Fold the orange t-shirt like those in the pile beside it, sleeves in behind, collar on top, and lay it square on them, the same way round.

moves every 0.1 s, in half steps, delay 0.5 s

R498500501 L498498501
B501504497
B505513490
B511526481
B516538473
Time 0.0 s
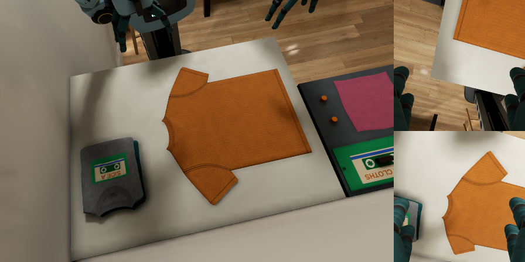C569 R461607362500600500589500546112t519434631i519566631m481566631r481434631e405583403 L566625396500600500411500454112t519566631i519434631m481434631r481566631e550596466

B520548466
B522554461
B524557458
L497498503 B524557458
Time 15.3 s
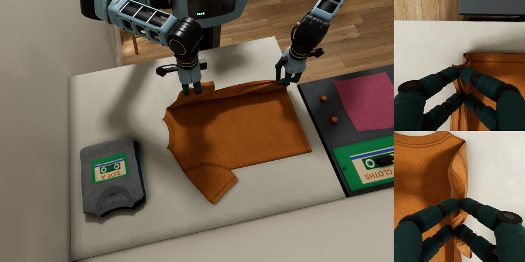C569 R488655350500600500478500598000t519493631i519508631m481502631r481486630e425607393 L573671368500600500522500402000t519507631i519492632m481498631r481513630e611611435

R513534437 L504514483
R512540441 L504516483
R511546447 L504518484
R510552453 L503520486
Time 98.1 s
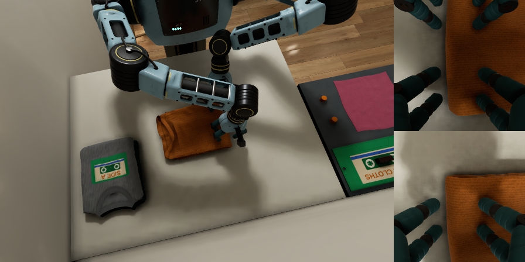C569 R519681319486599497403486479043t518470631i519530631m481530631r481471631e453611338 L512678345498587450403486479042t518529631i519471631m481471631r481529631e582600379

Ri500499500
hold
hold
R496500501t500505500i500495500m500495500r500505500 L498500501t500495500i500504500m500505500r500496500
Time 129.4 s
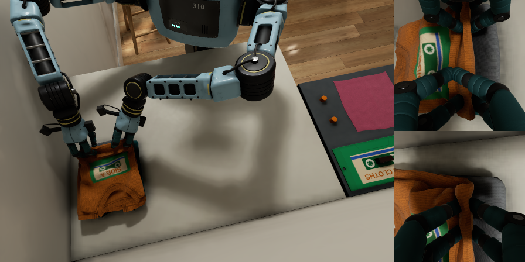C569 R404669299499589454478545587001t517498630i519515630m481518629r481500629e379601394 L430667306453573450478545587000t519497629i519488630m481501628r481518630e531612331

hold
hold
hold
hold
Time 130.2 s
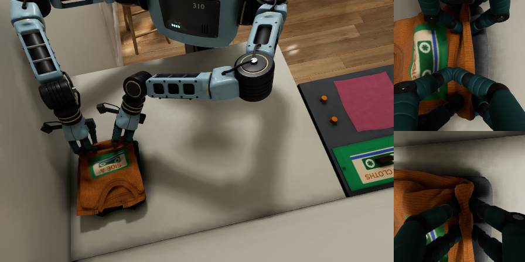C569 R403670302498591458477541588001t517498630i519515630m481518629r481500629e378603395 L429668309453575453478541588000t519497629i519488630m481501628r481518630e530613331

R502500500506500501500t501475501i500519502m500516503r500471502 Lt500524502m500470502r500514501
Rt500487501i500512502m500510502r500482501 L502498500506500501500m500481500r500510501
R502498500506500501500t500497500i500504500m500504500r500494500 L502498500t500507500m500493500r500504500
L504498501504500501500i500498500m500501500
R501500502504500501500t500503499i500495499m500494499r500505499 L504500501504500501500t500501500r500499500
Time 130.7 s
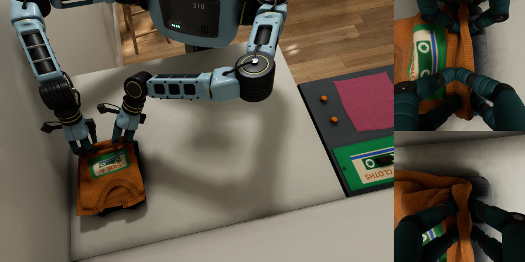C569 R403671302498591459478540589006t518491629i519513629m481516629r481495628e379603395 L429668310452575454477540589000t519505629i519490628m481495628r481518630e531613331

R501500502504500501500t500507499i500488498m500487498r500512498 L502500500504500501500
R501500502504500501500t500510498i500483496m500482496r500517496 L502500500506500501500
R501500502506500501500t500508499i500488498m500488498r500512498
Ri500495499m500495499r500505499 L503500503506500501500
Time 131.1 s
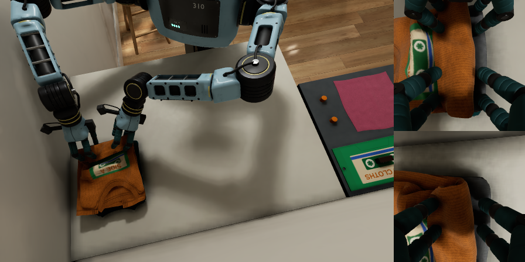C569 R403671302497592461477538590045t519469631i519530631m481530631r481470631e379602394 L429668310452576456477537590039t519528631i519472631m481469631r481530631e531613330

R504498501506500501500t500502501i500500501m500500501r500500501
R504498501m500501501 L504500501504500501500
R502498500503500503500t500500501i500502502m500502502r500498502 L502500500503500503500
Rm500501501
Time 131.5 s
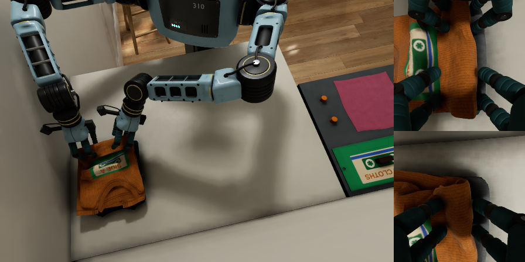C569 R403671302497593463477535591028t519476630i519520629m481519629r481480629e380602393 L429669309452577458477535591042t519529631i519471631m481471631r481529631e532614330

Rm500501501
hold
Ri500501500
Rr500499500
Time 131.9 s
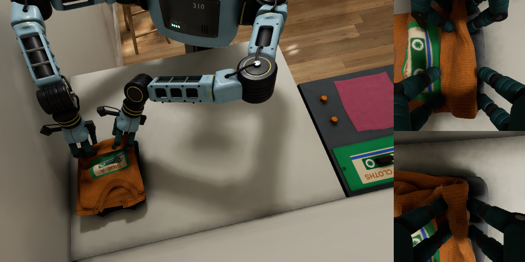C569 R403671302496594466477532592019t519480630i519515629m481515629r481484629e381602392 L429669310451578460477532592042t519529631i519471631m481471631r481529631e532614330

hold
Rm500501500
R503500503502500500500t500498501i500503501m500503501r500497501 L504498501502500500500
Rt500494501i500508501m500509501r500492501
R504498501504500501500t500491501i500511501m500512501r500489501 L502498500504500501500
R502496500506500501500t500493500m500510500 L502496500506500501500
R502496500508500502500i500506500r500494500 L502496500508500502500
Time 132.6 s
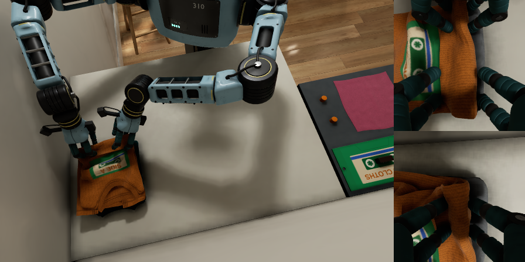C569 R403671302495594467477531592022t519480630i519518630m481517631r481482630e381602391 L429669310450578461477531592042t519529631i519471631m481471631r481529631e532615330

R502496500510500502500 L502496500510500502500
R503496503512500503500 L501496502512500503500
R503496503512500503500 L501496502512500503500
R503496503512500503500 L503496503512500503500
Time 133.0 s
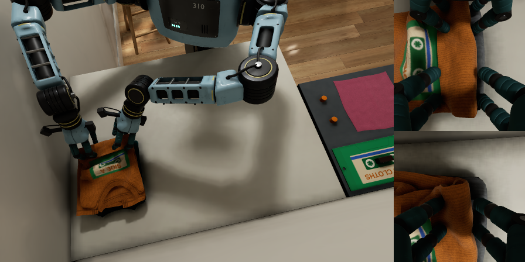C569 R403671302495595468477530593037t519473632i519525631m481526632r481475631e381602391 L429669310450578462476530593042t519529631i519471631m481471631r481529631e533615330

R501496502512500503500 L504496501512500503500
R501496502514500503500 L504498501514500503500
R501496502514500503500 L502498500514500503500
R501498504517500506500 L501498502515500506500
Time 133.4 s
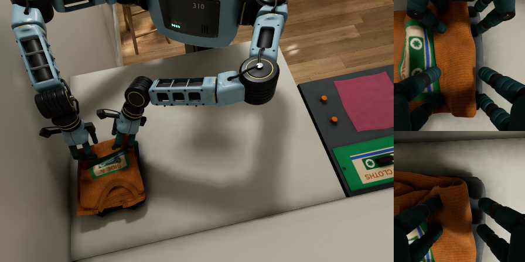C569 R403671302494596474476524594043t519471631i519530631m481530631r481471631e383602389 L429668309449579467476524594042t519529631i519471631m481471631r481529631e533615330

R500498506519500507500 L501496504519500507500
R500498508521500507500 L500496506521500507500
R501496511521500505500 L502496509523500506500
R499496512523500506500 L501496511523500506500
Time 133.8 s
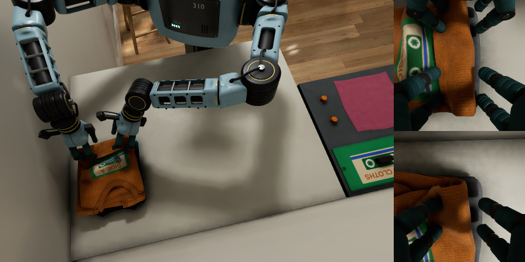C569 R403670303493598480476517595043t519471631i519530631m481530631r481471631e385602386 L429668310448581472476517595042t519529631i519471631m481471631r481529631e534616329

R499496514523500506500 L499496512523500506500
R500498516523500506500 L499498512521500505500
R500498516521500505500 L499498514521500505500
R500498518519500505500 L500498516519500505500
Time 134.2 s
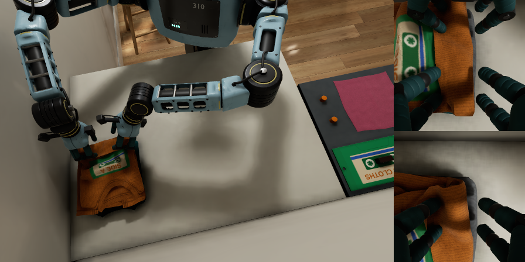C569 R402670304490599491475507597043t519471631i519530631m481530631r481470631e388602382 L429668310446582480475507597042t519529631i519471631m481471631r481529631e535618329

R498496518517500506500 L500498516517500504500
R497496520515500506500 L500498518516500504500
R499498522514500503500 L497498520512500503500
R498498524512500503500 L497498522511500505500
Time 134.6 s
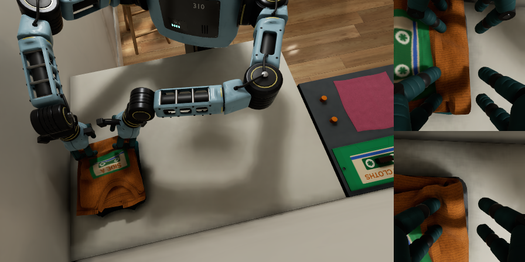C569 R402670305487599502475495597043t519471631i519530631m481530631r481470631e392602379 L429668312443582490475495597042t519529631i519471631m481471631r481529631e536621329

R498498526510500502500 L496498524509500504500
R496498526510500502500 L496498526510500502500
R496498526510500502500 L498498526510500502500
R496496526508500502500 L498498526508500502500
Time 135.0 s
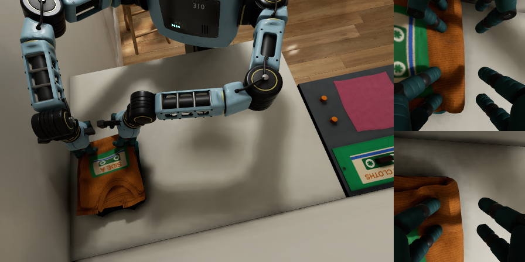C569 R401670308484598511476485596043t519470631i519530631m481530631r481470631e395603376 L428667314442581498475485596042t519529631i519471631m481471631r481529631e536623329

R496494526506500501500 L498496526506500501500
R496490526 L496492526
R498488526504500501500 L496488524
R497482522502500500500 L497482522
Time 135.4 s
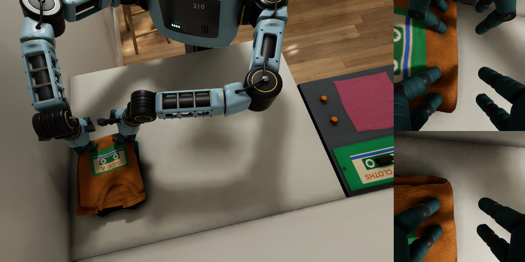C569 R401670312483597518476478595043t519470631i519530631m481530631r481470631e395603377 L427667318440580503476478595042t519529631i519471631m481471631r481529631e536624329

R500478518498500500500 L500478518498502500500
R501474515496500499500 L501474515
R501472513494502499500 L501472513496500499500
R502472509 L502470509494500500500
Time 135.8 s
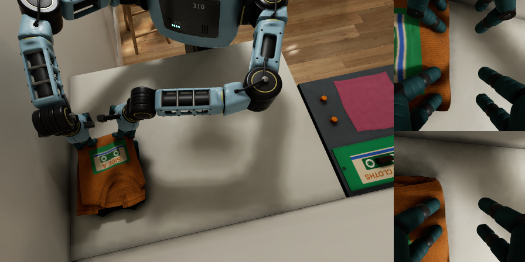C569 R400669316482596521476475594043t519470631i519530631m481530631r481470631e393602378 L427667322439579505476475594042t519529631i519471631m481471631r481529631e536624329

R502472507496500499500 L502472507
R505476505496500499500 L505476505496500499500
R505480503 L503482503
L503488503498500500500
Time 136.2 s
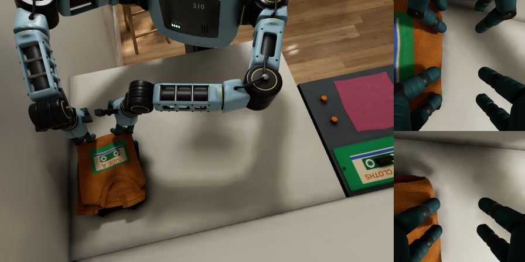C569 R399666319482596520476476594043t519470631i519530631m481530631r481470631e391600381 L426663325440580505476476594042t519529631i519471631m481471631r481529631e536622329

hold
hold
hold
L508496500502498500500i500501500
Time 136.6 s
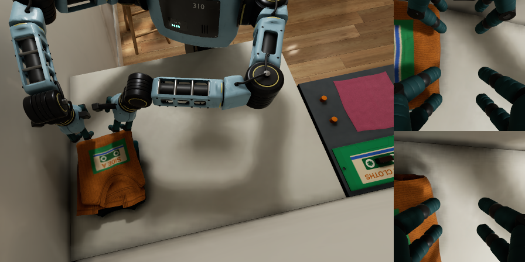C569 R399662320483597518476478595043t519470631i519530631m481530631r481470631e389598384 L426660326440580503476478595042t519529631i519471631m481471631r481529631e536620329

L515496499503496503500t500494499i500511498m500510499r500490499
L525496498505494503500t500497500i500503500m500503500r500497500
L533496498507492506500t500491498i500514496m500513497r500487497
L542494496509488506500t500501501i500497501m500498501r500502501
L548494496513486507500t500502501i500496501m500497501e557500496
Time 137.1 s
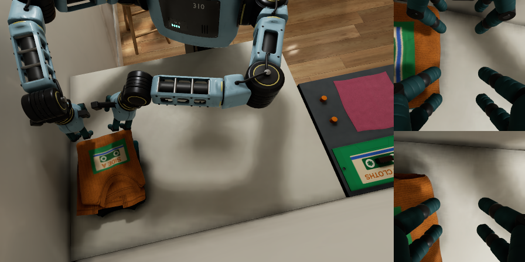C569 R400661320483597517476479595043t519470631i519530631m481530631r481470631e389597384 L426658326440580503476479595042t519529631i519471631m481471631r481529631e536619329

L553494493514484510500e563502497
Re507496498 L558494492516482510500e570508499
L563494489517480513500
L564494485519478513500
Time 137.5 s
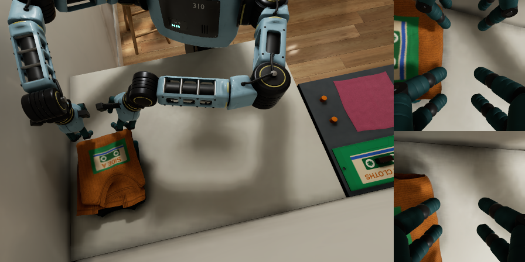C569 R400661320483597517476479595043t519470631i519530631m481530631r481470631e389597384 L430658325438579503473476593026t519523630i519480630m481479630r481521630e539619328

L560496482519478513500
L554498480519476513500
L547500477521476514500
L542502473521476514500
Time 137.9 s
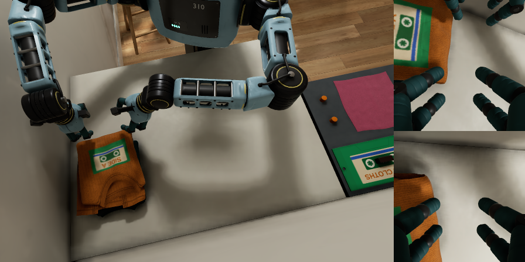C569 R400661320483597517476479595043t519470631i519530631m481530631r481470631e389597384 L438657324434575503466467588035t519526631i519474631m481474631r481526631e549620328

L540504471521476514500
L538504470519476513500
L537506468519476513500
L535506467519476513500
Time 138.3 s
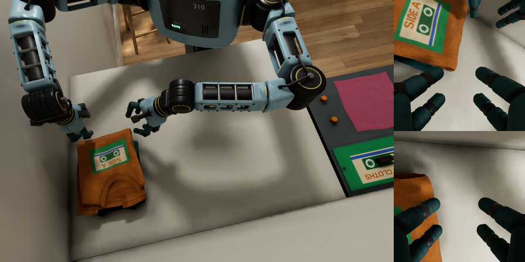C569 R400661320483597517476479595043t519470631i519530631m481530631r481470631e390597384 L447656321428570501459456579036t519526631i519474631m481474631r481526631e561622329

L535508465519476513500
L533508465519476515500
L531510465519476515500
L530512464521476514500
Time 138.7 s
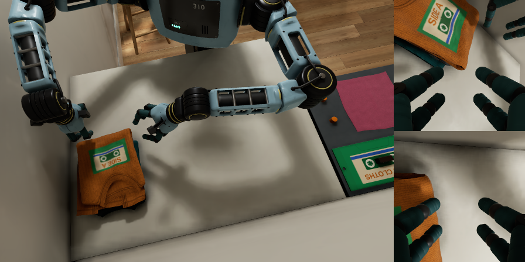C569 R400661320483597517476479595043t519470631i519530631m481530631r481470631e390597384 L453657316423564499452443567036t519526631i519474631m481474631r481526631e570626331

R500498502 L526512463521476514500
L524512461521476514500
L522512462519476513500
L518512461519476515500
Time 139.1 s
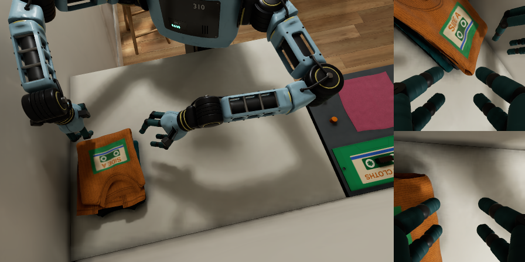C569 R400661320483597517476479595043t519470631i519530631m481530631r481470631e390597384 L459658310419558496449433554036t519526631i519474631m481474631r481526631e576628334

L515512463519476515500
L512512462519476515500
L510514461519476513500
L510516461519476513500
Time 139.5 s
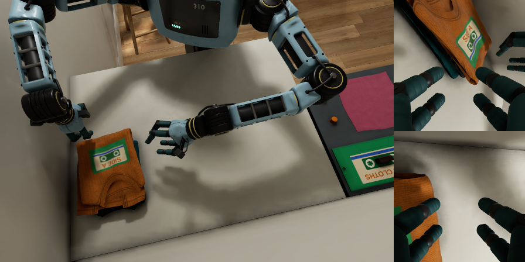C569 R400661320483597517476479595043t519470631i519530631m481530631r481470631e390597384 L463660304415552491449423539036t519526631i519474631m481474631r481526631e580631336

L507518463519476513500
L507520463519476513500
L505518464519476513500
L502518466517478513500e491504496
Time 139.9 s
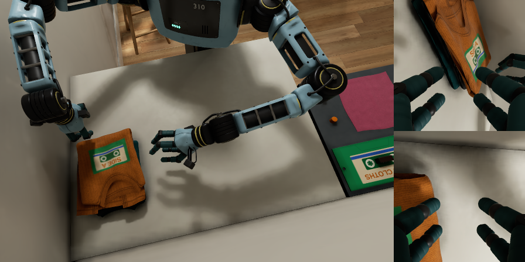C569 R400661320483597517476479595043t519470631i519530631m481530631r481470631e390597384 L465662297413547485451416523036t519526631i519474631m481474631r481526631e582633338

L501518469516480512500e489504495
L500516473514482510500
L499514477512484509500
L499512479511486507500
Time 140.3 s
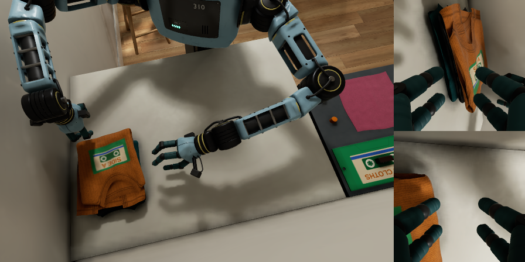C569 R400661320483597517476479595043t519470631i519530631m481530631r481470631e390597384 L466665291412542479455411508036t519526631i519474631m481474631r481526631e582636338

L498510485509490506500
L499508487505492503500
L500504494503494503500
hold
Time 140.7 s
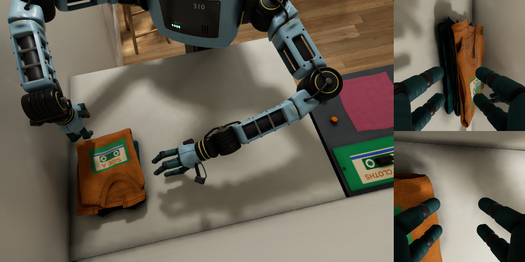C569 R400661320483597517476479595043t519470631i519530631m481530631r481470631e390597384 L466668285412539473461408495036t519526631i519474631m481474631r481526631e581636338

hold
hold
hold
hold
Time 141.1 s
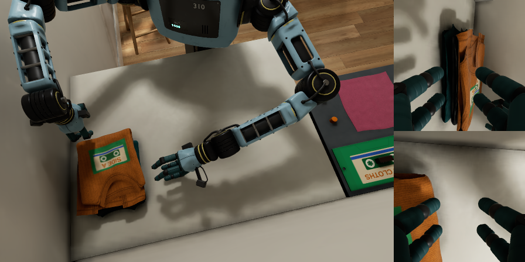C569 R400661320483597517476479595043t519470631i519530631m481530631r481470631e390596384 L466669282412538470464407488036t519526631i519474631m481474631r481526631e580637337

hold
L499498504
L497498503
hold
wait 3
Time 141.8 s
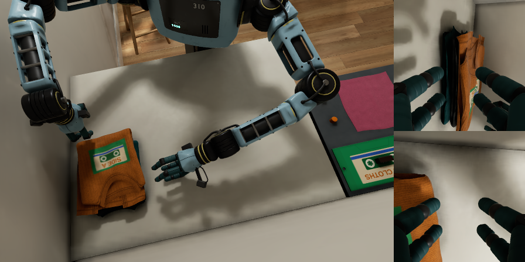C569 R400661320483597517476479595043t519470631i519530631m481530631r481470631e390596384 L466669282412537469465407487036t519526631i519474631m481474631r481526631e580637337

L497500503t500496499i500505499m500505499r500494499
L495502503t500488497i500518495m500517495r500482495
L491506502t500495499i500508498m500508498r500492498
L489508503500502502500t500488496i500518493m500518493r500482493
L485510502t500504501i500493502m500493502r500507502
L481512503t500505502i500491503m500491503
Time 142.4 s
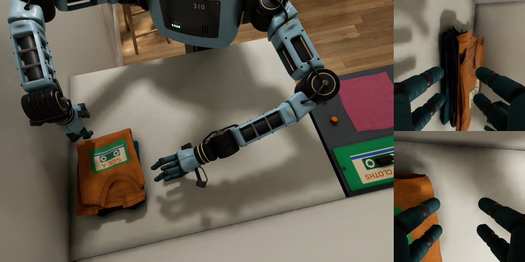C569 R400661320483597517476479595043t519470631i519530631m481530631r481470631e390596384 L465669282412537469465407487036t519526631i519474631m481474631r481526631e579637337

L477510502499500504500r500512504
L475510502t500503501
L475508502497502503500
L475508502
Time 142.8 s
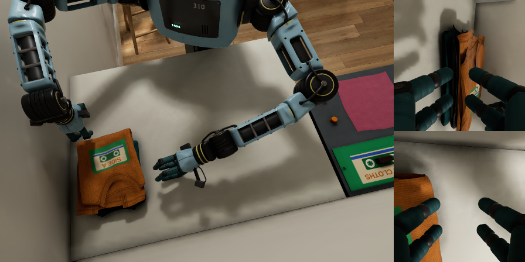C569 R400661320483597517476479595043t519470631i519530631m481530631r481470631e390596384 L464670282412537469465407487014t519517629i519487628m481487628r481513628e578637336

L475506502
L475502502499502504500
L475500502
L475500500499500504500
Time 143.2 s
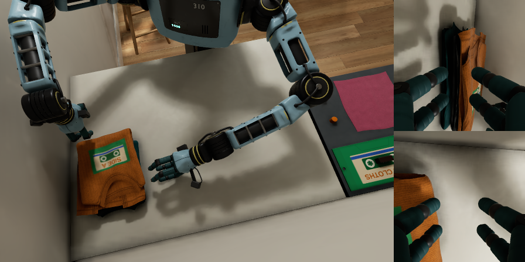C569 R400661320483597517476479595043t519470631i519530631m481530631r481470631e390596384 L461672282412536470467407488026t519522631i519479631m481479631r481521631e576639336

L473500500499500504500
L473500500
L475500500499502504500
L479498501
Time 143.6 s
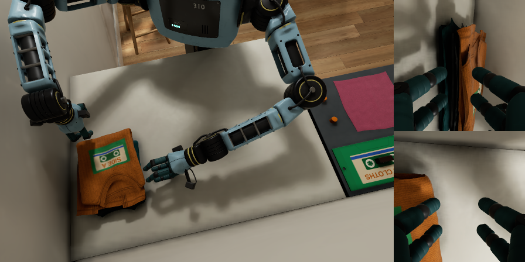C569 R400661320483597517476479595043t519470631i519530631m481530631r481470631e390596384 L457673282411534471467406489027t519522631i519478631m481478631r481522631e572641335

L485498501
L489500501
hold
hold
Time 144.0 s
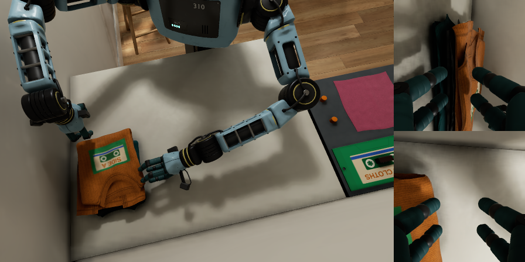C569 R400661320483597517476479595043t519470631i519530631m481530631r481470631e390596384 L453674281410532471469405490027t519522631i519478631m481478631r481522631e569643334

L500498502
hold
hold
L499496504
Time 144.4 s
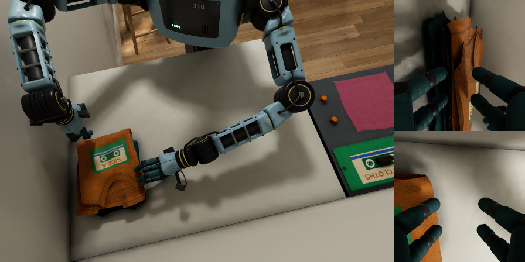C569 R400661320483597517476479595043t519470631i519530631m481530631r481470631e390596384 L450674281409531472470405490027t519522631i519478631m481478631r481522631e566645334

L499496504498500501500
L499492506
L500492506
L500490506500500502500
L500488506
L500488506499500504500
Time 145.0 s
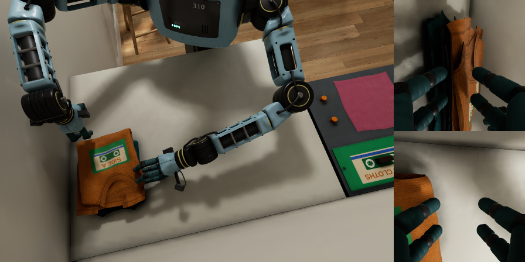C569 R400661320483597517476479595043t519470631i519530631m481530631r481470631e390596384 L449674281409531472470405490027t519522631i519478631m481478631r481522631e565645334

L500486506
L500488506499500504500
L499486504
L499488504499500504500
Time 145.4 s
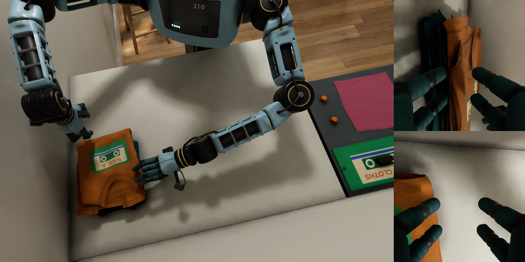C569 R400661320483597517476479595043t519470631i519530631m481530631r481470631e390596384 L449673281409530471471405491027t519522631i519478631m481478631r481522631e566644334

L497488503
L495490503499500504500
L493490502
L492494500
